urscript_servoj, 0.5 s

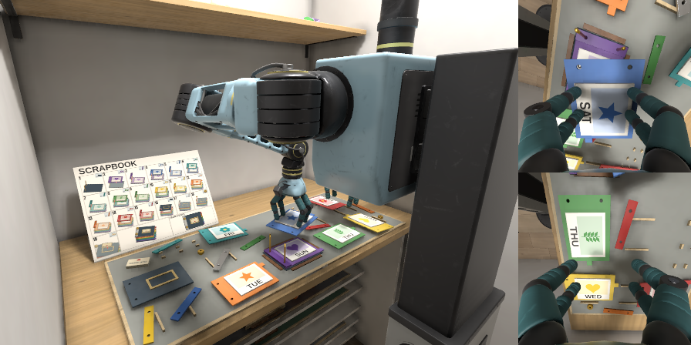R joints 91 71 -119 134 -110 70 -116, 326 -241 128, 0 0 -100, 100 3 0, 72, tips 19 -44 131, 19 44 131, -19 44 131, -19 -44 131. L joints 89 11 -114 108 -99 67 117, 338 -16 114, 1 0 -100, 95 32 1, 61, tips 19 38 131, 19 -39 131, -19 -39 131, -19 38 131. Torso joints 763. Base. Camera -256 520 501, 78 -55 -29, -58 -82 -1
servoj([1.5961, 1.2409, -2.0713, 2.3341, -1.9133, 1.2274, -2.0242]) # right
rq_move(91) # right
set_thumb([0.019, -0.044, 0.131]) # right
set_index([0.019, 0.044, 0.131]) # right
set_middle([-0.019, 0.044, 0.131]) # right
set_ring([-0.019, -0.044, 0.131]) # right
servoj([1.5587, 0.1995, -1.9895, 1.8772, -1.7326, 1.1753, 2.0411]) # left
rq_move(116) # left
set_thumb([0.019, 0.038, 0.131]) # left
set_index([0.019, -0.039, 0.131]) # left
set_middle([-0.019, -0.039, 0.131]) # left
set_ring([-0.019, 0.038, 0.131]) # left
set_torso([0.763])
set_base([0.000, 0.000, 0.0000])

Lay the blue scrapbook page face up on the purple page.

servoj([1.5980, 1.2415, -2.0701, 2.3349, -1.9110, 1.2299, -2.0248]) # right
rq_move(89) # right
set_thumb([0.019, -0.044, 0.132]) # right
servoj([1.5872, 0.2106, -2.0400, 1.9843, -1.7524, 1.1399, 1.8124]) # left
rq_move(149) # left
set_thumb([0.019, 0.012, 0.125]) # left
set_index([0.019, 0.000, 0.119]) # left
set_middle([-0.019, 0.000, 0.119]) # left
set_ring([-0.019, 0.000, 0.119]) # left
set_torso([0.762])
set_base([0.000, 0.000, -0.0001])
